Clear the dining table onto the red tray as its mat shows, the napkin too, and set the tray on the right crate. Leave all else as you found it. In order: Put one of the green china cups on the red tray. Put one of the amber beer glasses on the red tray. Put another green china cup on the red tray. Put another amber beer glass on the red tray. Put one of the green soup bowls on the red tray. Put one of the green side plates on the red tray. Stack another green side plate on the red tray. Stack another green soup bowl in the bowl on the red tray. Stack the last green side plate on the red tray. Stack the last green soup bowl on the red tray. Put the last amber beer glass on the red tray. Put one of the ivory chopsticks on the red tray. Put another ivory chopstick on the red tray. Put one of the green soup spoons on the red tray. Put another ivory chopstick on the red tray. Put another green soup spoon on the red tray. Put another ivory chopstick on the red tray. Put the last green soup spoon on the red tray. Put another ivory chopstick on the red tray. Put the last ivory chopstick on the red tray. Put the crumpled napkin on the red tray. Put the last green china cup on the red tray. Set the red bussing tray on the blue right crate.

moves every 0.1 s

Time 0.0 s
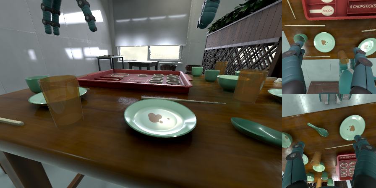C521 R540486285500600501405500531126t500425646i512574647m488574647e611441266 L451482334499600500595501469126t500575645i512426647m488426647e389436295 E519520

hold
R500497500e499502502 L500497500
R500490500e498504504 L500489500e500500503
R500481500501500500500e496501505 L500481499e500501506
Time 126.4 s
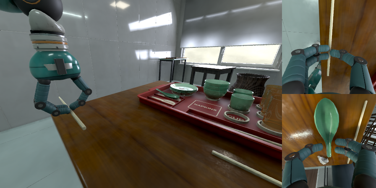C521 R703546277517596478578500562026t500478630i512521630m488520630e638465245 L453535310500600500569500572001t500511629i512493630m488493630e387458280 E500521

Rt500506500
Ri500495500m500495500
Rt500502500i500495500m500495500
Rt500502500
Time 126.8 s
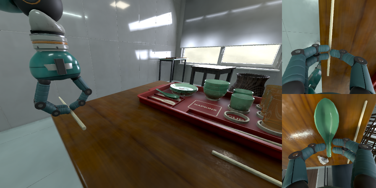C521 R703546277517596478578500562014t500484630i512515630m488514630e638465245 L453535310500600500569500572001t500511629i512493630m488493630e387458280 E500521

Rt500503500i500495500m500495500
Rt500504500i500500501m500495500
Rt500499499i500499500m500500501
Rt500501498i500499499m500499499
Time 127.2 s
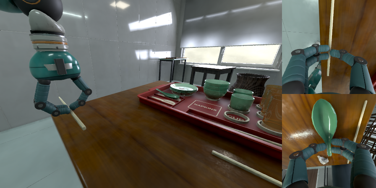C521 R703546277517596478578500562010t500485630i512513631m488512632e638465245 L453535310500600500569500572001t500511629i512493630m488493630e388458280 E500521

Rt500502498i500497498m500498498
hold
R500498500t500503499i500497499m500497499
R500493500
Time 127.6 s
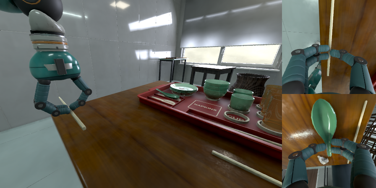C521 R703546277517596478578500562010t500485629i512512630m488511631e638465245 L453535310500600500569500572001t500511629i512493630m488493630e387458280 E500521

R500488500
R500485500
R500475501
R500460501
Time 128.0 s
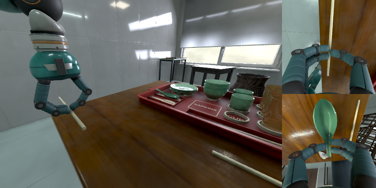C521 R703538277517596478578500562009t500485629i512512630m488511631e639461244 L453535310500600500569500572001t500511629i512493630m488493630e387458280 E500521

R493452504500494500500
R481451509500484501500
R466462516500477501500
R453481523500473501500
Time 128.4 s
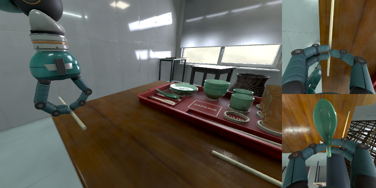C521 R695518281521596483563500577009t500485629i512512630m488511631e638446234 L453535310500600500569500572001t500511629i512493630m488493630e388458280 E500521

R445495527500472501500
R442500528500472501500
R442500528500472501500
R442500528500472501500
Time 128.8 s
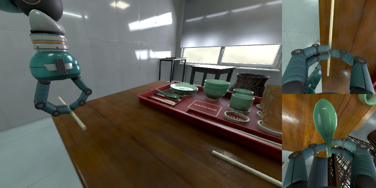C521 R671516293527596493525500597009t500485629i512512630m488511631e637439228 L453535310500600500569500572001t500511629i512493630m488493630e388458280 E500521

R443500528500472501500
R443501528500472501500
R443501528500472501500
R443500528499472501500
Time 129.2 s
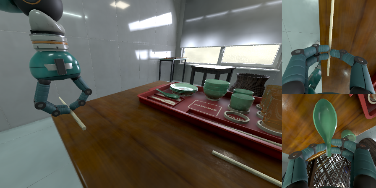C521 R646516305528596505482500598009t500485629i512512630m488511631e637441231 L453535310500600500569500572001t500511629i512493630m488493630e388458280 E500521

R444500527499472501500
R444500528500472501500
R444500528500472501500e499515526
R444500527500472501500
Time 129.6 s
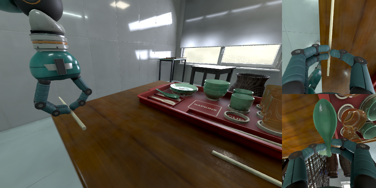C521 R621516317523596515443500582009t500485629i512512630m488511631e637448241 L453535310500600500569500572001t500511629i512493630m488493630e387458280 E500521

R444499528500471501500
R444501527500472501500
R444500528500472500500
R444500528500472500500
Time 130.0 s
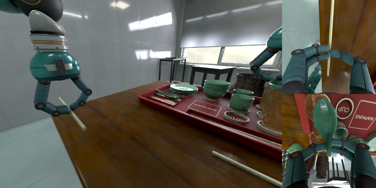C521 R596516330514596523414500550009t500485629i512512630m488511631e633456257 L453535310500600500569500572001t500511629i512493630m488493630e388458280 E500521

R445500528501472501500t500504498m500498499e481513537
R445499528501472501500
R445499528500472500500
R444501528500472500500
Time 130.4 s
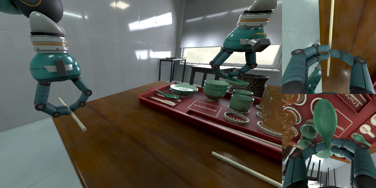C521 R571516342503596527400500510009t500485629i512512631m488511631e623463274 L453536310500600500569500572001t500511629i512493630m488493630e388458280 E500521

R444500528500472500500
R445500527501472500500
R445499528501472500500
R445499528500472500500e457503530
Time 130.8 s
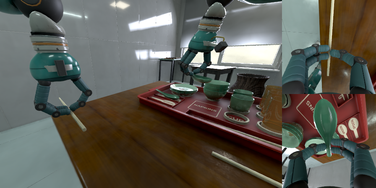C521 R546516354491596526406500467009t500485629i512512631m488511631e606468289 L453536310500600500569500572001t500511629i512493630m488493630e388458280 E500521

R445502528500472500500
R446506528501472500500
R455516523501476500500
R471533515501485500500
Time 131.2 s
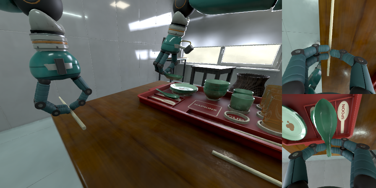C521 R523519365482596520426500433009t500485629i512512631m488511631e585470299 L453535310500600500569500572001t500511629i512493630m488493630e388458280 E500521

R486536508501493501500
R496524503
R500510500
R500505499
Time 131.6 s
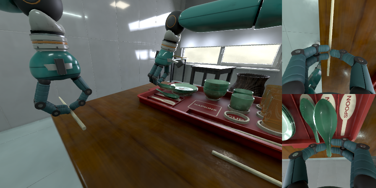C521 R519530367480596519431500428009t500485629i512512631m488511631e581476300 L453535310500600500569500572001t500511629i512493630m488493630e387458280 E500521

hold
hold
hold
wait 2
R500500499
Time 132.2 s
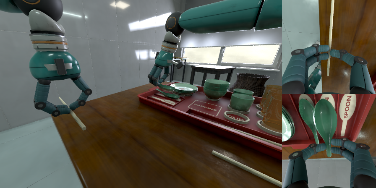C521 R519530367480596519430500428009t500485629i512512631m488511631e581476300 L453535310500600500569500572001t500511629i512493630m488493630e387458280 E500521

hold
R500500499500500499500
hold
hold
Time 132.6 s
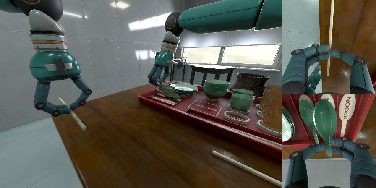C521 R519530367480596519430500428009t500485629i512512631m488511631e581476300 L453535310500600500569500572001t500511629i512493630m488493630e388458280 E500521

R503509497503501504500
R505517494506503507500
R506519494506503506500e522511491
R503517497504501504500
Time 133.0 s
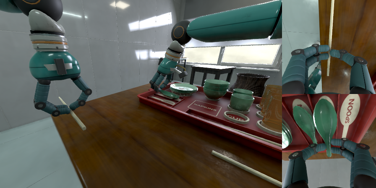C521 R521537365474593527428500431009t500485629i512512631m488511631e588480297 L453535310500600500569500572001t500511629i512493630m488493630e387458280 E500521

R501515498t500504497i500499500
R500512499
hold
R500502500
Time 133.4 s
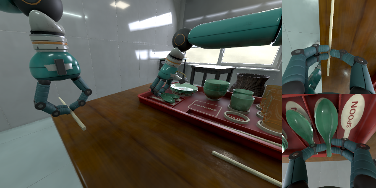C521 R521541365473592528428500431009t500486629i512513631m488511631e589483296 L453535310500600500569500572001t500511629i512493630m488493630e387458280 E500521

hold
hold
R500499500t500503499i500498499m500498499 L500499508500508500500
Rt500501500i500499500m500499500 L500498516500518500500
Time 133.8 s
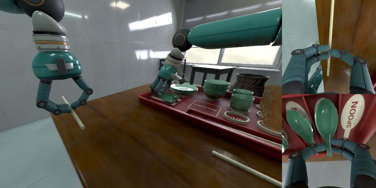C521 R521541365473592528428500431009t500486629i512513631m488511631e589483296 L453535312500600500575500566001t500511629i512493630m488493630e388458281 E500521

R500498500t500499500i500501500m500501500 L500496523500526500500e507497506
Rt500498500i500502500m500502500 L500496528501531500500
R501499500t500496500i500504500m500504500 L500496531501534500500
R500498500t500494500i500507500m500508500 L499497531500535500500
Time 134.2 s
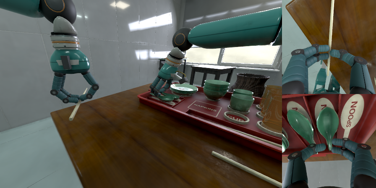C521 R521541365473592527428500431014t500483629i512515631m488514631e589483296 L453534324500600500597500524001t500511629i512493630m488493630e392458284 E500521

R500488501t500494500i500507499m500509499 L499496531501535500500
R500477501 L500495530501535500500
R500467500 L500495530501535500500
R500462500 L500496530501535500500
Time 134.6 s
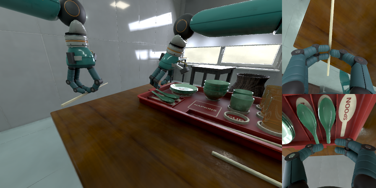C521 R521529365473592528428500430026t500478629i512521631m488521630e590478296 L453532338500600500596500472001t500511629i512493630m488493630e397460288 E500521

R500466500500501500500 L499496531501535501500e517500511
R500474501 L500496531501535500500e518501511
R500485500 L500496530501535500500e519503511
L500496530501535500500
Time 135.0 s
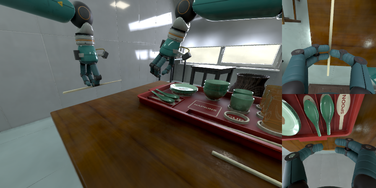C521 R521520365473592528428500431027t500478629i512522631m488522630e590473297 L452530351500600500569500427001t500511629i512493630m488493630e405461293 E500521

L500496530501535500500
L500496529501533500500
L500496523501527501500
L500498516501519501500
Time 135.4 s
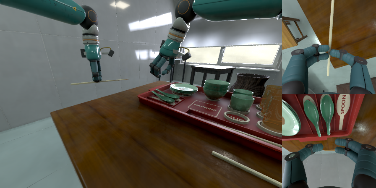C521 R521520365474592528428500431027t500478629i512522631m488522630e590473297 L452528362500600500531500405001t500511629i512493630m488493630e415463297 E500521

L499499509501510500500
hold
hold
hold
hold
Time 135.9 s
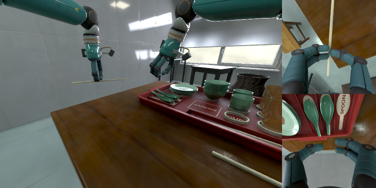C521 R521520365473592528428500431027t500478629i512522631m488522630e590473297 L452528364500600500526500403001t500511629i512493630m488493630e417463298 E500521

hold
B499501496
B496504488
B494507478
R499499499 B492509468
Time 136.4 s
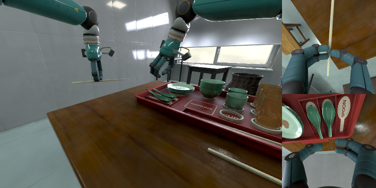C521 R521520365473592528428500431027t500478629i512522631m488522630e590473297 L452528364500600500526500403001t500511629i512493630m488493630e417463298 E500521

B489511460
B487514452
B486517445
B484519439
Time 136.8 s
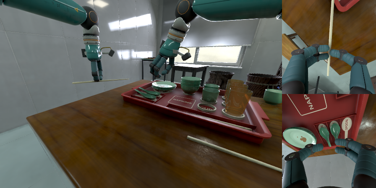C521 R521520365473592528428500431027t500478629i512522631m488522630e590473297 L452528364500600500526500403001t500511629i512493630m488493630e417463298 E500521

B483520433
B482521428
B481522424
L500500500 B480524422
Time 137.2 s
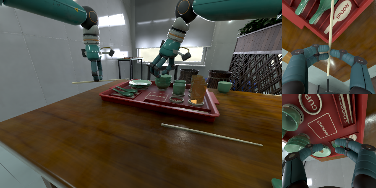C521 R521520365473592528428500431027t500478629i512522631m488522630e590473297 L452528364500600500526500403001t500511629i512493630m488493630e417463298 E500521

B480525421
B480524420
B481524420
Li500501500 B481524422
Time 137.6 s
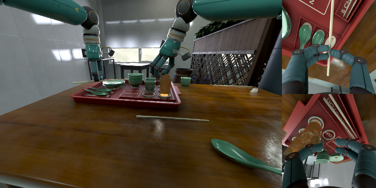C521 R521520365473592528428500431027t500478629i512522631m488522630e590473297 L452528364500600500526500403001t500511629i512493630m488493630e417463298 E500521

B481523425
B482521428
B483520433
B484518439
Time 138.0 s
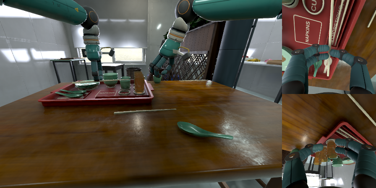C521 R521520365473592528428500431027t500478629i512522631m488522630e590473297 L452528364500600500526500403001t500510629i512492630m488493630e417463298 E500521

B486516446
B488514453
B490512460
B492509469
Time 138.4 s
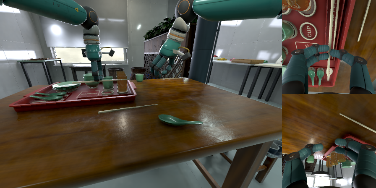C521 R521520365473592528428500431027t500478629i512522631m488522630e590473297 L452528364500600500526500403001t500510629i512493630m488493630e417463298 E500521

B494506478
B496503487
hold
hold
